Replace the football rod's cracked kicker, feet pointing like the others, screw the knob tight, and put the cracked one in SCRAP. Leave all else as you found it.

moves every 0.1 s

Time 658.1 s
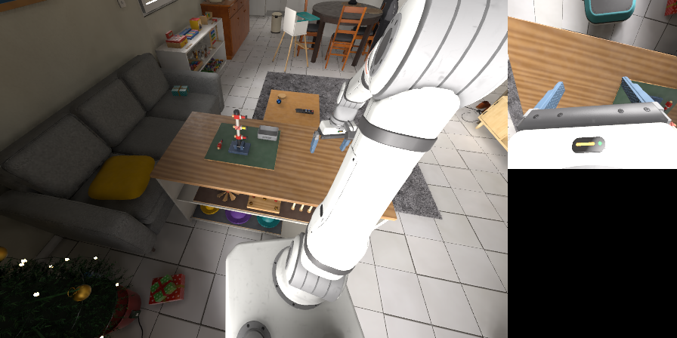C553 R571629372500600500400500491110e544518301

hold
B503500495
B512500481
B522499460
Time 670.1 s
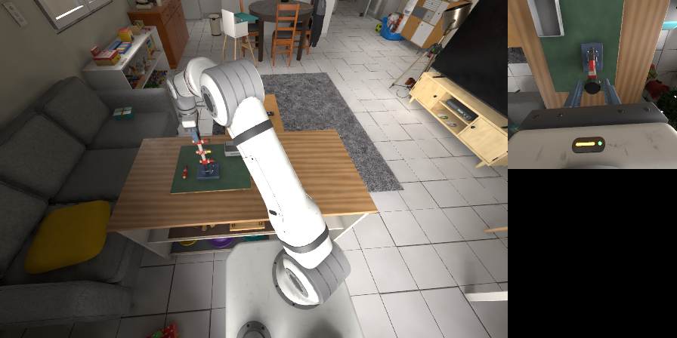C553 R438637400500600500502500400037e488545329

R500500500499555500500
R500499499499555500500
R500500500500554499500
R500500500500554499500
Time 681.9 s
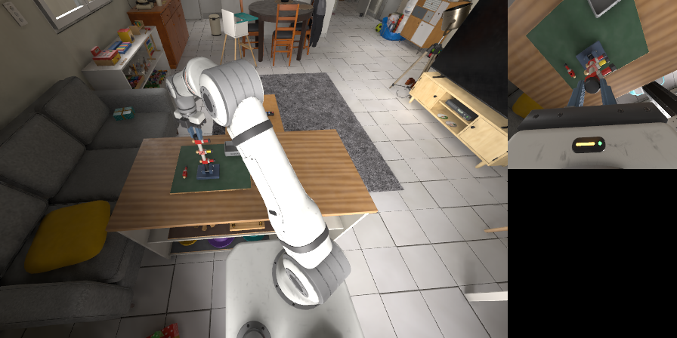C553 R438636400500600500595500470028e488545329

R501500500500445501500
R501500500500451501500
R501500500500462501500
R500500500500475501500
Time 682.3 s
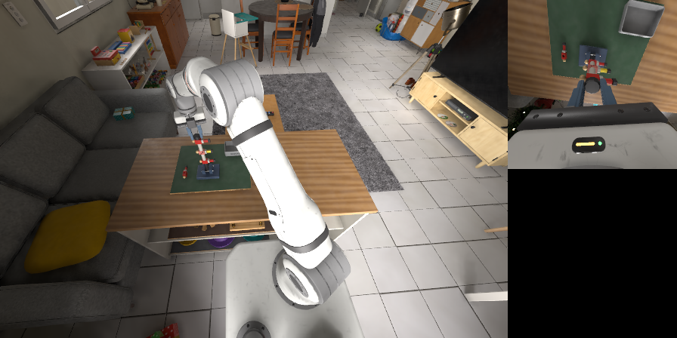C553 R438636400500600500594500534028e488545329

hold
hold
R500500500500500500500
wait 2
R500500500500500501510
R500500500500500501509
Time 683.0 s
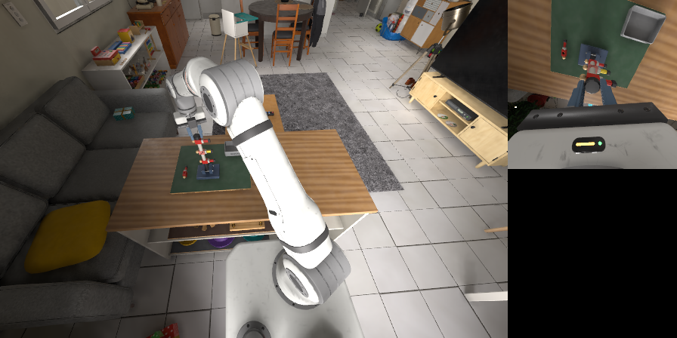C553 R438636400500600500592500539028e488545329

R500500500500500500500
hold
hold
hold
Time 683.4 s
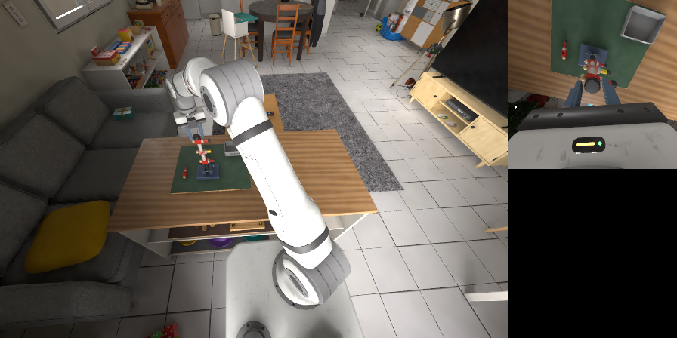C553 R438636400500600500592500539037e488545329

R500499500500506500500
R500499500500517500500
R500500500500531500500
R501500500500544500500
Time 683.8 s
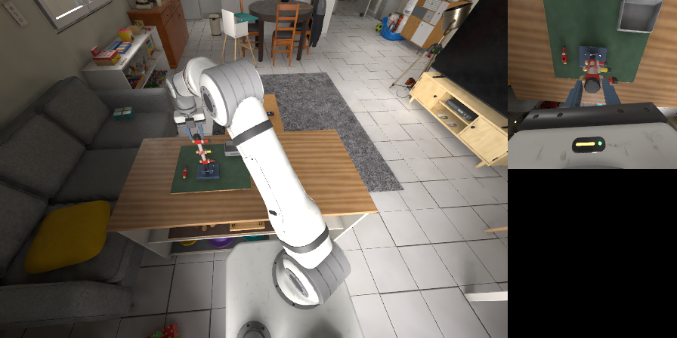C553 R438636400500600500599500515037e488545329

R501500500500552500500
R500499500500554500500
R500499499500555500500
R500500499500555500500
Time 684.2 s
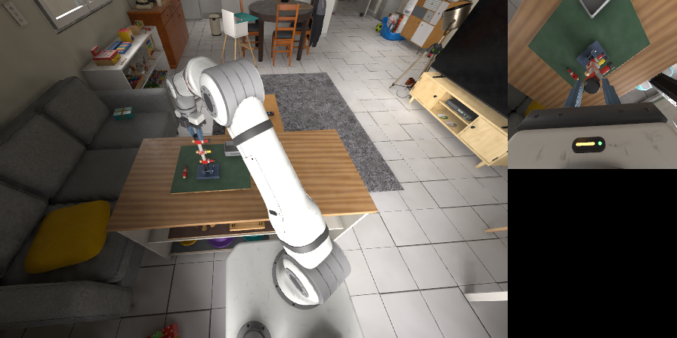C553 R438636400500600500580500440037e488544329

R500500500499555500500
R500500500499555500500
R500500500500554500500
R500500500500554500500
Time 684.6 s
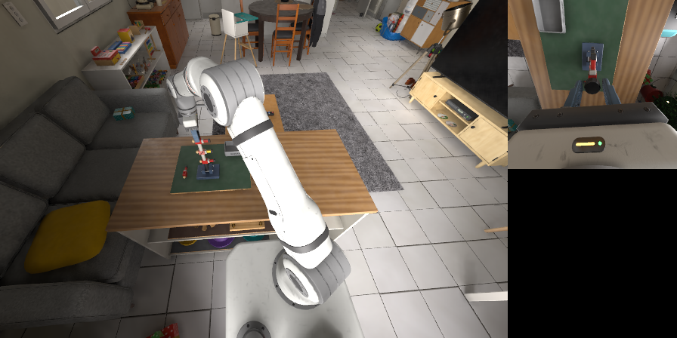C553 R438636400500600500511500401037e488544329

R500499500500555500500
R500500500499555500500
R500500500499555500500
R500500500500555500500
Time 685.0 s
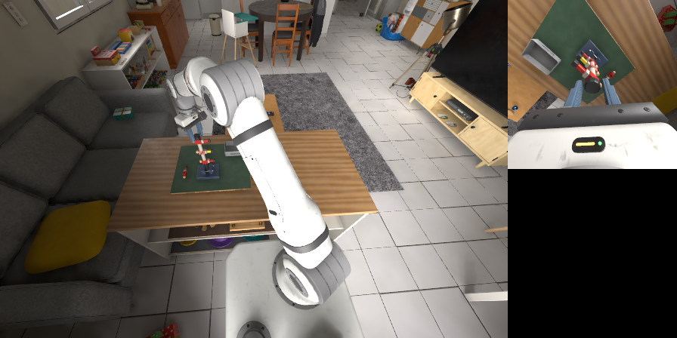C553 R438636400500600500435500424037e488545329

R500500500500555499500
R500499499499554500500
R500500500500554500500
R501500500500555500500
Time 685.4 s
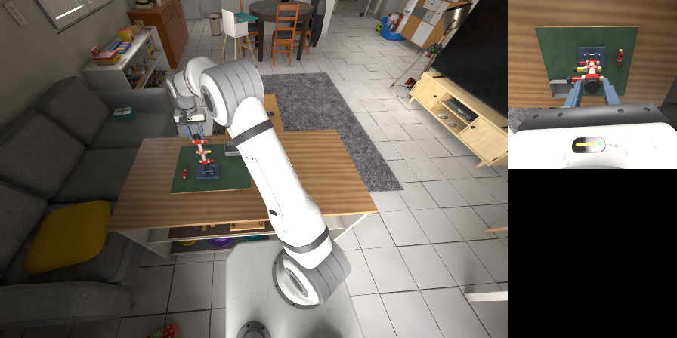C553 R438636400500600500401500485037e488545329

R500500499500555500500
R500499500500555500500
R500499500500555500500
R500500500499555500500
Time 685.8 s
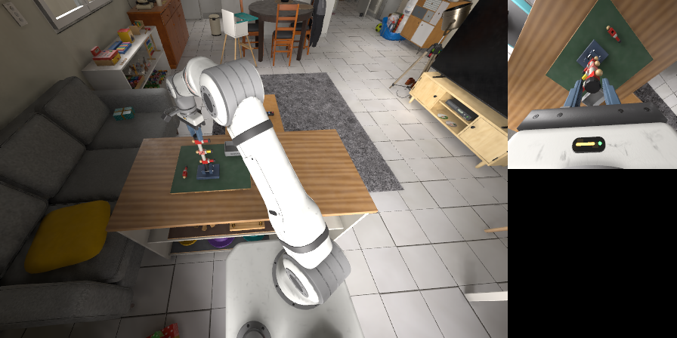C553 R438636400500600500429500570037e488545329

R500500500499555500500
R500500500500555500500
R500500500500554500500
R500499499500554500500
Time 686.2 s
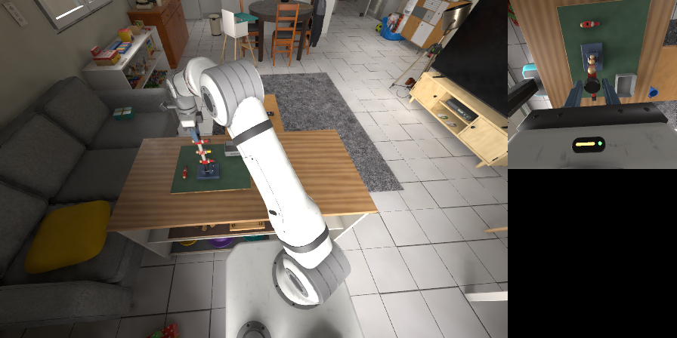C553 R438636400500600500492500600037e488545329

R500500500500549500500
R500500500500538500500
R500500500500526500482
R500499500500516500500
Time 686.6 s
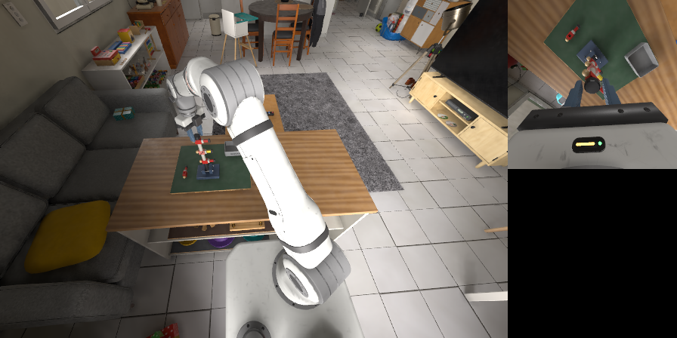C553 R438636400500600500557500582037e488545329

R500499500500503500500
R501499500500486500500
R501499500500469500500
R501499500500455500500
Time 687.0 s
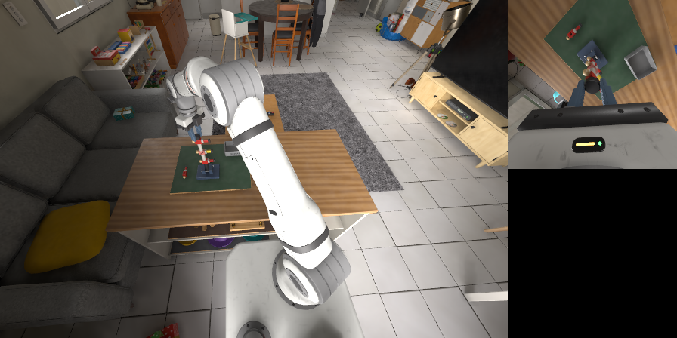C553 R438636400500600500542500591028e488545329

R501499500500447500500
R500499500501445500500
R500499500501445500500
R500499500500445500500
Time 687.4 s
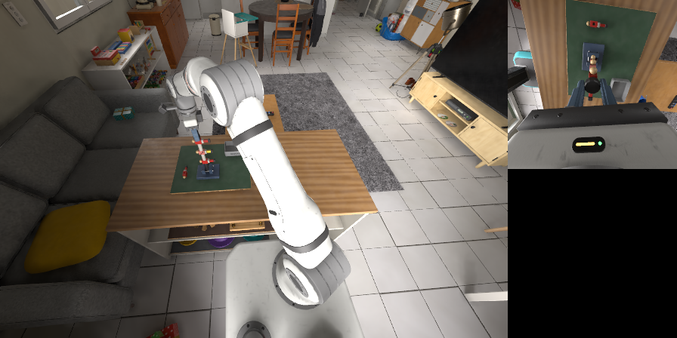C553 R438636400500600500464500593028e488545329

R500499500501444500500
R501499500501444501500
R500499500500445501500
R500499500500445501500
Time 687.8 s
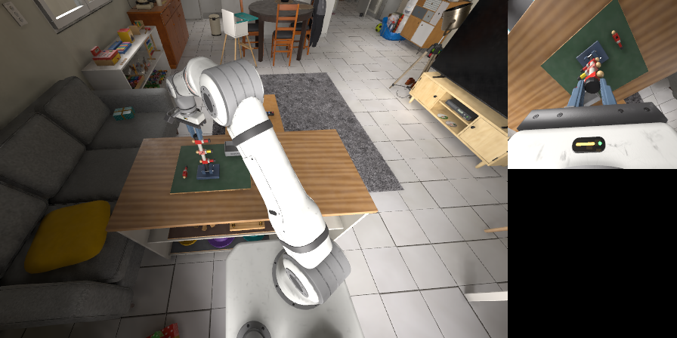C553 R438636400501600500407501537028e488545329

R501499500500444501500
R501499500500444501500
R501499500500445501500
R500499500500445501500
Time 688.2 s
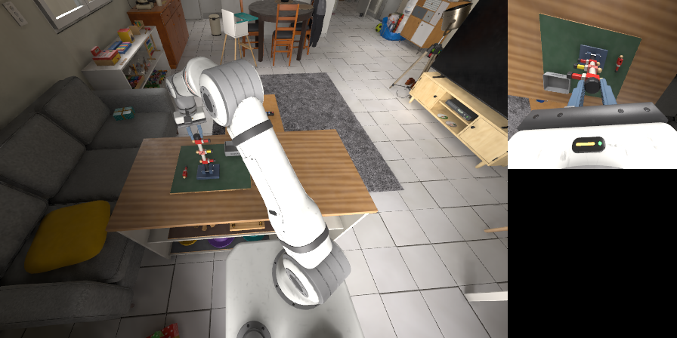C553 R438636400501600500410501456028e488545329

R500500499500444501500
R501499500500444501500
R501499500500445501500
R501499500500445501500
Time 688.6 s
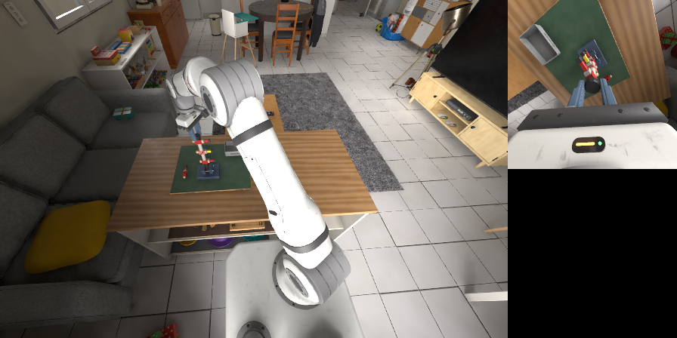C553 R438636400500600500472500404028e488545329

R501499500500444500500
R501499500500444500500
R501499500500445500500
R501499500500445500500
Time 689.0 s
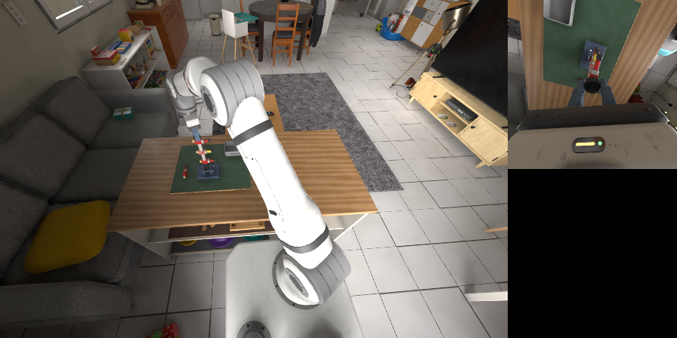C553 R438636400500600500551500414028e488545329

R501499500500444500500
R501499500500444500500
R501499500500445500500
R501499500500445500500
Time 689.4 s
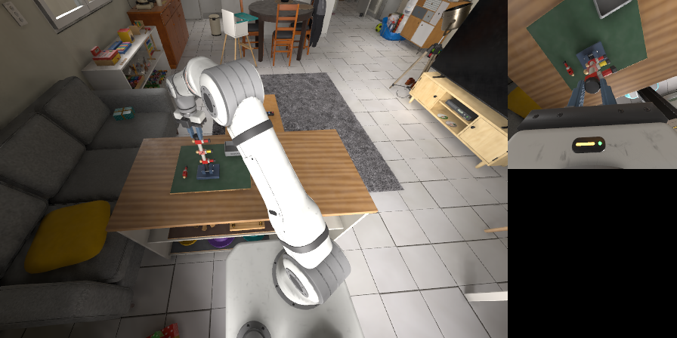C553 R438636400500600500598500480028e488545329

R501499500500450500500
R501499500500461500500
R501499500500476500500
R500499500500490500500
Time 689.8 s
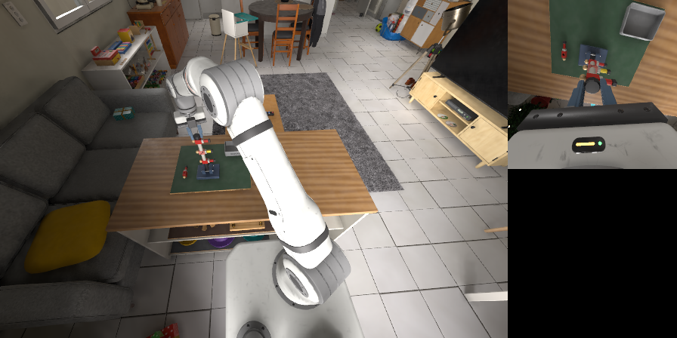C553 R438636400500600500593500537028e488545329

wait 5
R501499500
hold
hold
R501499500500500500510
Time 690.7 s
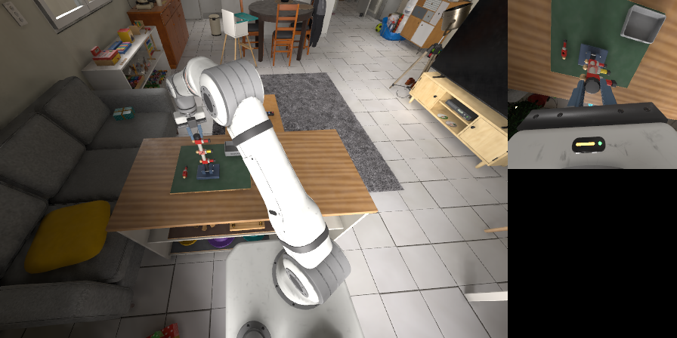C553 R438636400500600500592500539028e488545329

R501499500500500500509
hold
hold
R499500499500506500500
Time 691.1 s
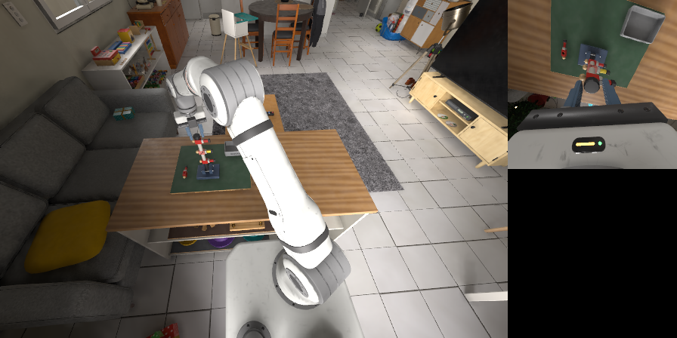C553 R438636400500600500592500539037e488545329

R500499499500517500500
R500499500500531500500
R500500500500544500500
R500500500500552500500
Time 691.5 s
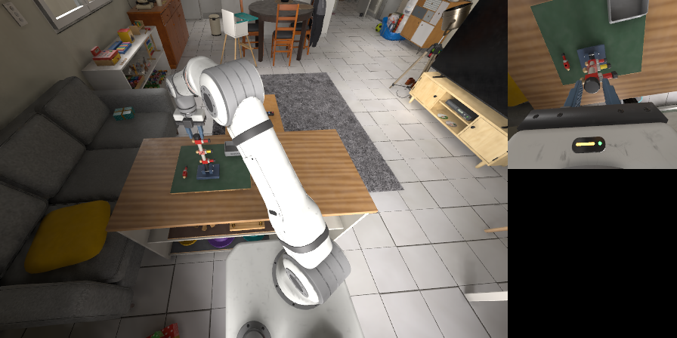C553 R438636400500600500599500486037e488545329

R500500500500555500500
R500500500500556500500
R500500500500556500500
R500500500500556500500
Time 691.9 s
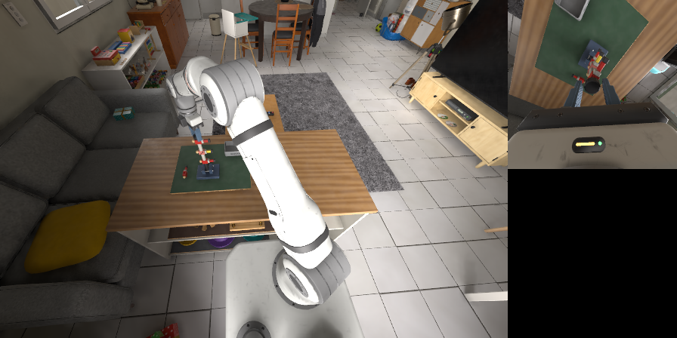C553 R438636400500600500557500418037e488544329

R500499499499556500500
R500499499499555500500
R500500500500555500500
R500500500500556500500
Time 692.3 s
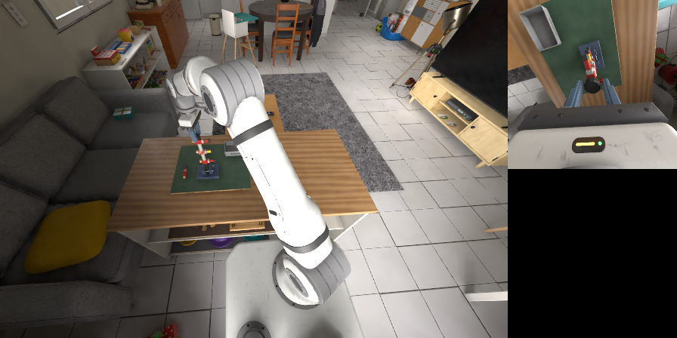C553 R438636400500600500488500401037e488544329

R500499500499556500500
R501499500499555500500
R501500500500555499500
R500500500500556499500
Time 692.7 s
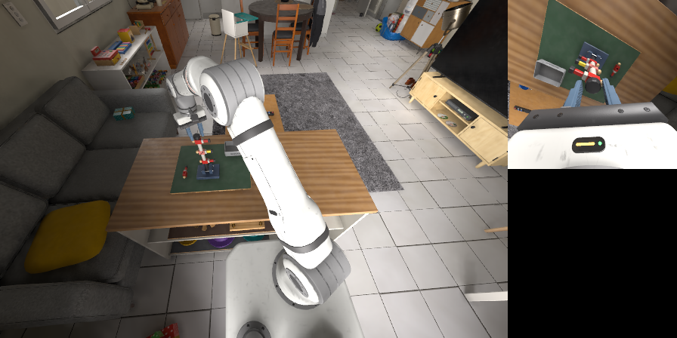C553 R438636400500600500413500451037e488544329

R499500500500556500500
R500500500500556500500
R501500499500555500500
R500500499500549500500
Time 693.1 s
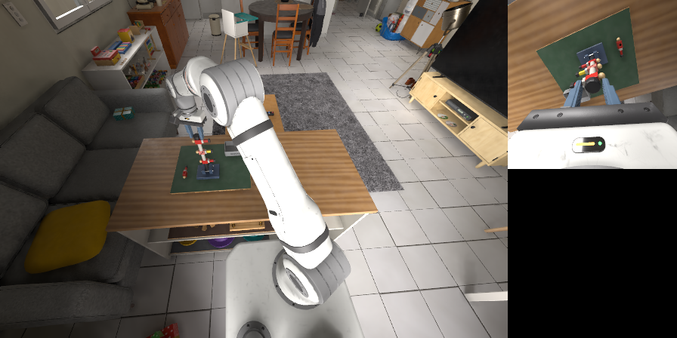C553 R438636400500600500405500530037e488544329

R500500500500539500500
R500499500500527500482
R500499500500516501500
R500500500500503501500
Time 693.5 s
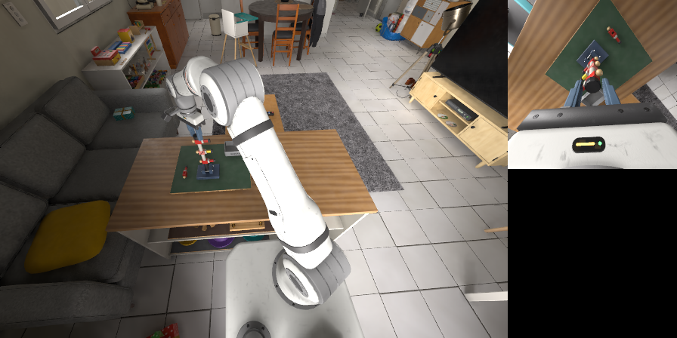C553 R438636400500600500420500560037e488544329

R500500500500488500500
R501500499500472499500
R501500499500458500500
R501500499500451500500
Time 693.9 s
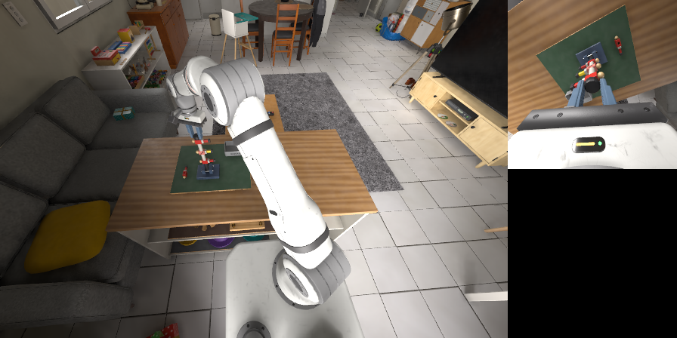C553 R438636400499600500404499528028e489544329

R501500499500448499500
R501500500500448500500
R501500500500448500500
R501500499501448500500
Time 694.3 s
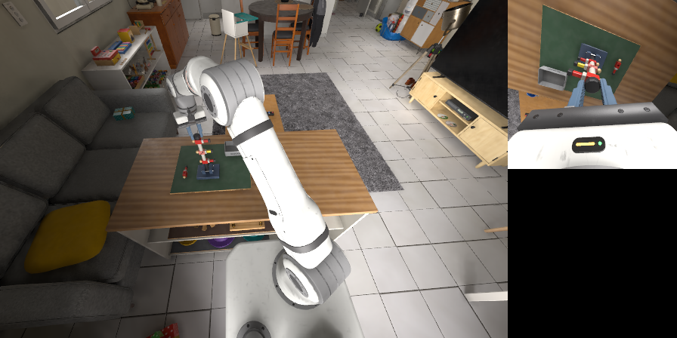C553 R438636400500600500417500445028e488545329

R501500499501448500500
R501500500501449500500
R501500500500449500500
R501500500501448500500
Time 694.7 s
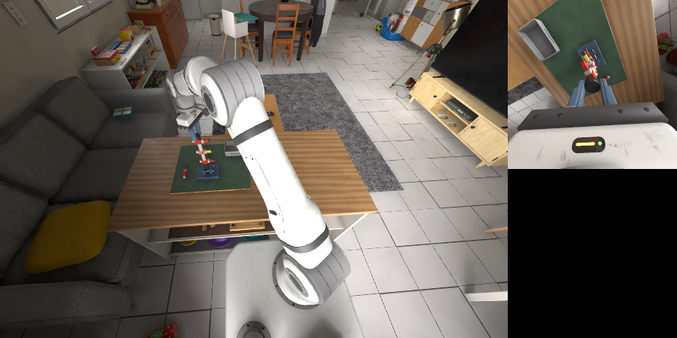C553 R438636400500600499478499402028e488545329

R501500500501448500500
R501500500501449500500
R501500500501449500500
R501500500501448500500
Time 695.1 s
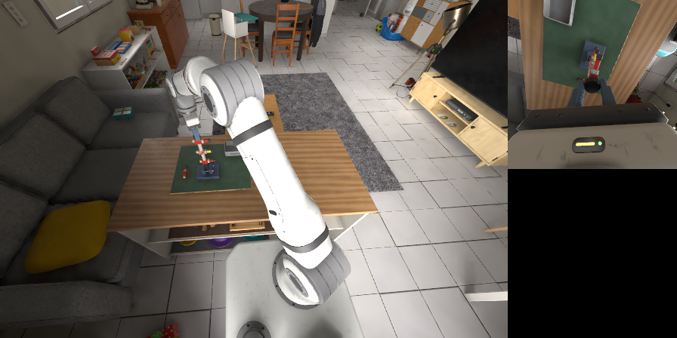C553 R438636400500600499552499415028e488545329

R501500500501448501500
R501500500501449501500
R501499500501449501500
R500499500500449500500
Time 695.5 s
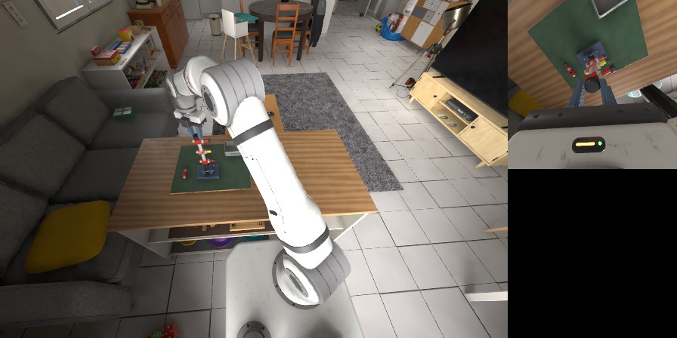C553 R438636400500600500594500466028e488544329

R500498500500449500500
R500498500500454500500
R500498500501464500500
R500499500500477500500
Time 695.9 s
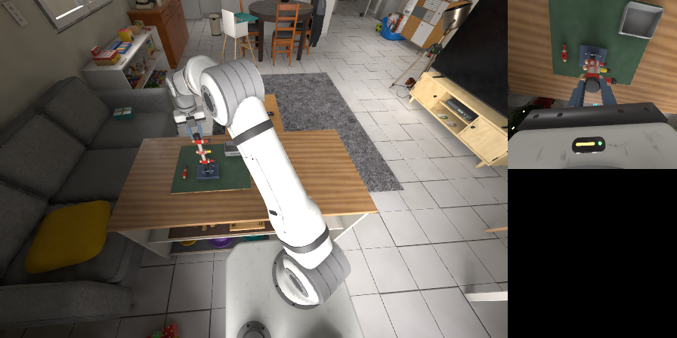C553 R438635400500600500595500531028e488544329

R500500499500490500500
hold
hold
R500499500
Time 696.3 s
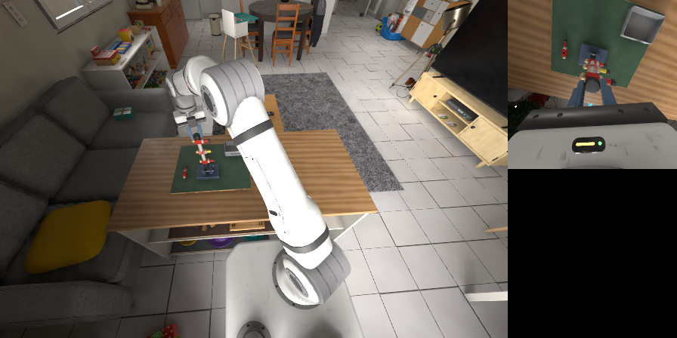C553 R438635400500600500592500539028e488544329

R500496500
R500490500
R502487496500502500500
R504489489500504500500
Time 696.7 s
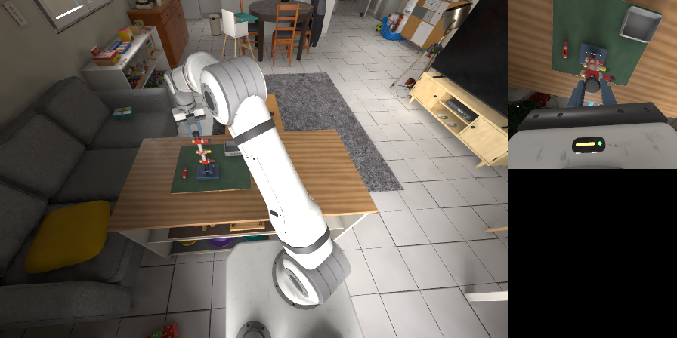C553 R438632399500600500592500538028e489543328

R507498478500507500500
R511509468500510500500
R516519462500514500500
R520527461499517500500
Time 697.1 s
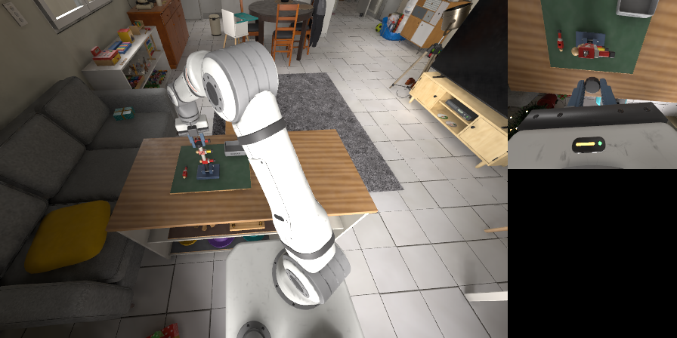C553 R442635387500600501597500524028e493535320

R523535468499518500500
R525541479500519500500
R526545490500518499500
R526547500500517499500
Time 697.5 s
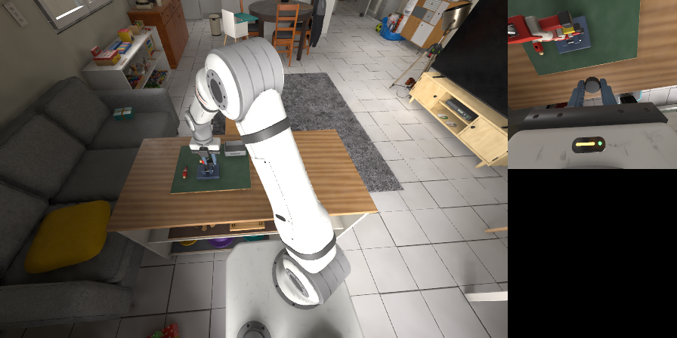C553 R454655377500600500600500494028e494534320

R526548507500516500500
R526548509500516500500
R526547510500516500500
R525547510500516500500
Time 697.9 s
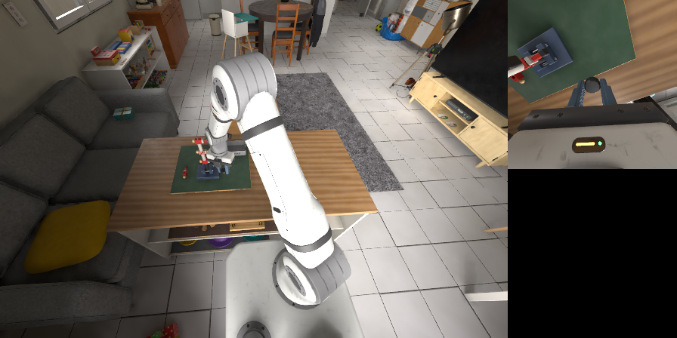C553 R464673380500600500596500473028e494542331

R523547509501514500500
R518546507501511500500
R511540504500507500500
R505530502
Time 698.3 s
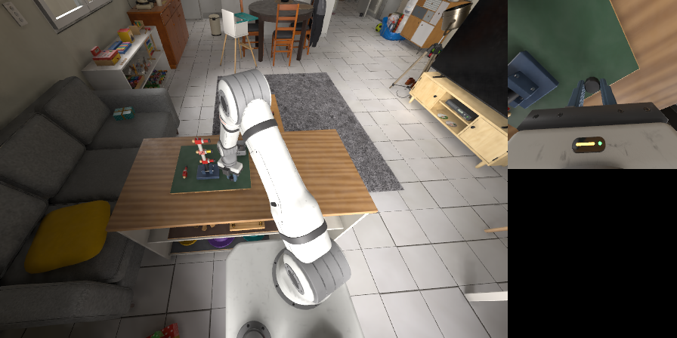C553 R472693383500600500590500457028e493554342

R502520500
R500513499
R500507499
R500502500
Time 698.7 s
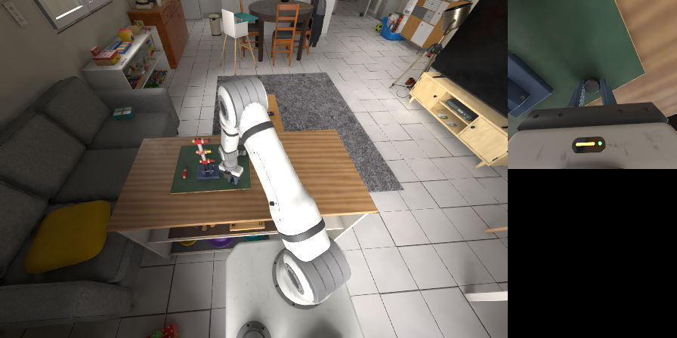C553 R472700383500600500590500456028e492559344

R500500500
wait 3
R500499500500500500514
hold
R500499500
R500499500
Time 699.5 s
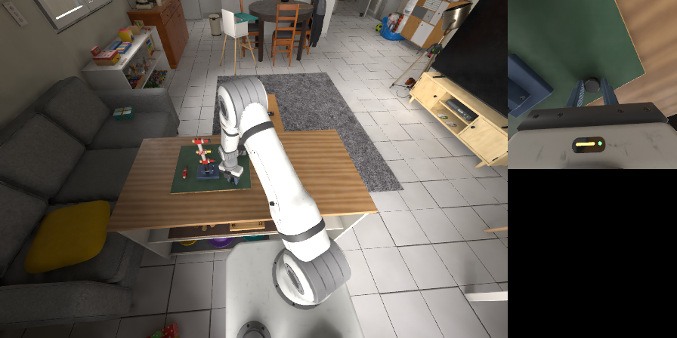C553 R472700383500600500590500456037e492559344

hold
hold
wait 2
R500494500500500500492
R499486500501501500500
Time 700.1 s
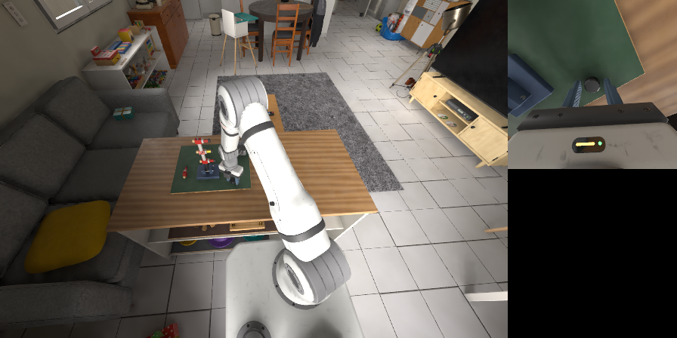C553 R472699383500600500590500456040e492558344

R497474499501502499500
R493465497502504499500
R483460494504510498500
R475459491506515496500
